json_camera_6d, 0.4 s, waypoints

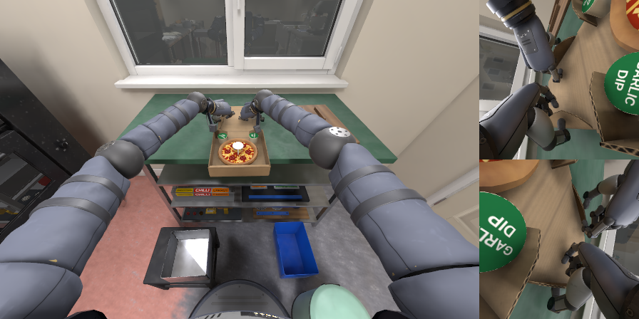R 69 -194 796, 40 9 91, -90 -13 41, 29, tips 16 16 107, 16 78 108, 7 44 74, -10 40 66, -21 39 59. L -82 -196 781, -15 18 97, -89 39 -21, 13, tips 19 -28 106, 17 -68 108, 6 -43 74, -10 -40 66, -21 -39 59. Base. Head 0 46. Camera 443, 0 -70 -72
{"right": {"position": [0.069, -0.194, 0.796], "rotation": [-0.161, 0.986, -0.033, -0.904, -0.134, 0.406], "gripper": 0.029, "thumb": [0.016, 0.016, 0.107], "index": [0.016, 0.078, 0.108], "middle": [0.007, 0.044, 0.074], "ring": [-0.010, 0.040, 0.066], "little": [-0.021, 0.039, 0.059]}, "left": {"position": [-0.082, -0.196, 0.781], "rotation": [0.422, 0.901, -0.105, -0.895, 0.395, -0.208], "gripper": 0.013, "thumb": [0.019, -0.028, 0.106], "index": [0.017, -0.068, 0.108], "middle": [0.006, -0.043, 0.074], "ring": [-0.010, -0.040, 0.066], "little": [-0.021, -0.039, 0.059]}, "base": [0.000, 0.000, 0.000], "head": [0.000, 0.800]}

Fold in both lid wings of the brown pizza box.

{"right": {"position": [0.067, -0.190, 0.801], "rotation": [-0.157, 0.987, -0.041, -0.902, -0.127, 0.412], "gripper": 0.031, "thumb": [0.017, 0.016, 0.106], "index": [0.015, 0.084, 0.110], "middle": [0.007, 0.044, 0.074], "ring": [-0.010, 0.040, 0.066], "little": [-0.021, 0.039, 0.059]}, "left": {"position": [-0.099, -0.197, 0.782], "rotation": [0.351, 0.933, -0.079, -0.904, 0.315, -0.289], "gripper": 0.016, "thumb": [0.019, -0.025, 0.108], "index": [0.018, -0.068, 0.108], "middle": [0.006, -0.043, 0.074], "ring": [-0.010, -0.040, 0.066], "little": [-0.021, -0.039, 0.059]}, "base": [0.000, 0.000, 0.000], "head": [0.000, 0.800]}
